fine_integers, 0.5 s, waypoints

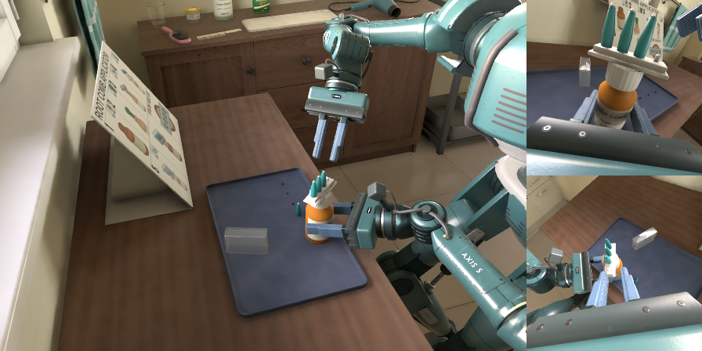R 414 -37 169, 35 57 -74, 85 -53 0, 23. L 438 13 50, 84 -48 -25, -50 -87 0, 52. Base. Camera 608 638 637, -9 -80 -59, -99 14 -4
41357,-3658,16929,-23089,-12866,-8883,2286,43797,1305,5033,21818,-5874,16933,5208,0,0,0

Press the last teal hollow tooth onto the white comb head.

43780,-6667,12724,-19816,-16138,-7664,2286,43850,1440,4605,21959,-5865,16848,4712,-2,0,0
